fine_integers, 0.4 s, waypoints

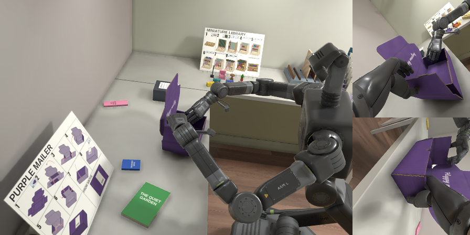R 614 -128 808, 67 2 -74, -2 100 0, 5, tips 15 44 124, 20 63 124, 4 65 124, -12 64 121, -27 66 109. L 599 126 925, 22 -45 -87, -39 78 -50, 42, tips 17 -19 125, 21 -76 126, 4 -76 125, -12 -76 121, -28 -78 109. Base. Camera 367 1104 1658, 20 -81 -56, -95 -30 9
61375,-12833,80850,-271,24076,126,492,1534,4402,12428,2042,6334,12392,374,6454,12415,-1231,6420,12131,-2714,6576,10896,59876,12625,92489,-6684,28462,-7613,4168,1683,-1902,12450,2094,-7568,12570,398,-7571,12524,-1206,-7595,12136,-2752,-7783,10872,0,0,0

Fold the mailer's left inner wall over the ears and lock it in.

61352,-12841,80516,-302,24001,140,0,1630,5992,11798,2027,5525,12129,402,6245,12321,-1159,6042,12042,-2712,6560,10893,57739,22685,92007,-7303,28206,-7592,4193,1506,-1826,12451,2096,-7553,12568,403,-7534,12518,-1214,-7670,12120,-2747,-7788,10869,0,4,4
